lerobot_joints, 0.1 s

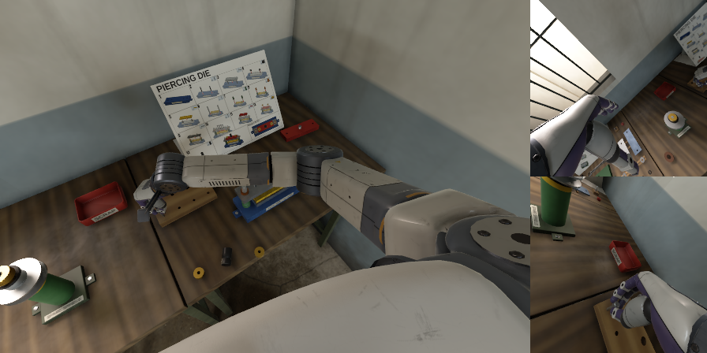R joints 56 9 -78 81 43 -55 23, 541 120 915, 0 0 -100, 65 76 0, 3, tips 15 38 124, 24 58 126, 6 55 125, -10 40 64, -21 39 58. L joints -1 87 58 103 92 -110 11, 358 515 1380, 0 0 -100, -100 0 0, 96, tips 15 12 123, 21 -106 124, 4 -106 125, -13 -107 122, -28 -104 102. Torso joints 810. Base. Head -24 53. Camera 118 -30 1513, 55 -24 -80, -41 -91 0
{"right_j1.pos": 55.9, "right_j2.pos": 9.4, "right_j3.pos": -78.5, "right_j4.pos": 81.2, "right_j5.pos": 42.5, "right_j6.pos": -54.7, "right_j7.pos": 23.1, "right_grip.pos": 4, "right_thumb_x.pos": 14.9, "right_thumb_y.pos": 38.0, "right_thumb_z.pos": 124.4, "right_index_x.pos": 24.2, "right_index_y.pos": 57.9, "right_index_z.pos": 125.8, "right_middle_x.pos": 6.0, "right_middle_y.pos": 55.2, "right_middle_z.pos": 124.9, "right_ring_x.pos": -9.8, "right_ring_y.pos": 40.2, "right_ring_z.pos": 64.1, "right_little_x.pos": -21.3, "right_little_y.pos": 39.1, "right_little_z.pos": 57.7, "left_j1.pos": -0.7, "left_j2.pos": 86.5, "left_j3.pos": 57.7, "left_j4.pos": 103.0, "left_j5.pos": 91.8, "left_j6.pos": -110.0, "left_j7.pos": 10.6, "left_grip.pos": 100, "left_thumb_x.pos": 15.0, "left_thumb_y.pos": 12.0, "left_thumb_z.pos": 123.1, "left_index_x.pos": 21.1, "left_index_y.pos": -105.7, "left_index_z.pos": 124.2, "left_middle_x.pos": 4.0, "left_middle_y.pos": -106.2, "left_middle_z.pos": 125.3, "left_ring_x.pos": -12.5, "left_ring_y.pos": -106.9, "left_ring_z.pos": 121.5, "left_little_x.pos": -28.1, "left_little_y.pos": -104.4, "left_little_z.pos": 102.2, "t1.pos": 810.5, "forward.pos": 0.0, "left.pos": 0.0, "turn_left.pos": 0.0, "pan.pos": -24.1, "tilt.pos": 53.3}

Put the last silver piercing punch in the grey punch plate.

{"right_j1.pos": 59.0, "right_j2.pos": 11.0, "right_j3.pos": -77.5, "right_j4.pos": 85.6, "right_j5.pos": 44.9, "right_j6.pos": -58.5, "right_j7.pos": 24.5, "right_grip.pos": 0, "right_thumb_x.pos": 15.4, "right_thumb_y.pos": 44.8, "right_thumb_z.pos": 122.3, "right_index_x.pos": 22.7, "right_index_y.pos": 52.4, "right_index_z.pos": 123.8, "right_middle_x.pos": 6.0, "right_middle_y.pos": 51.2, "right_middle_z.pos": 123.5, "right_ring_x.pos": -9.8, "right_ring_y.pos": 40.2, "right_ring_z.pos": 61.2, "right_little_x.pos": -20.8, "right_little_y.pos": 39.0, "right_little_z.pos": 56.4, "left_j1.pos": -0.7, "left_j2.pos": 86.3, "left_j3.pos": 57.7, "left_j4.pos": 103.2, "left_j5.pos": 91.7, "left_j6.pos": -110.1, "left_j7.pos": 10.7, "left_grip.pos": 100, "left_thumb_x.pos": 15.0, "left_thumb_y.pos": 12.0, "left_thumb_z.pos": 123.1, "left_index_x.pos": 21.1, "left_index_y.pos": -105.7, "left_index_z.pos": 124.2, "left_middle_x.pos": 4.0, "left_middle_y.pos": -106.2, "left_middle_z.pos": 125.3, "left_ring_x.pos": -12.6, "left_ring_y.pos": -106.9, "left_ring_z.pos": 121.5, "left_little_x.pos": -28.2, "left_little_y.pos": -104.4, "left_little_z.pos": 102.2, "t1.pos": 811.6, "forward.pos": 0.0, "left.pos": 0.0, "turn_left.pos": 0.0, "pan.pos": -24.0, "tilt.pos": 53.3}
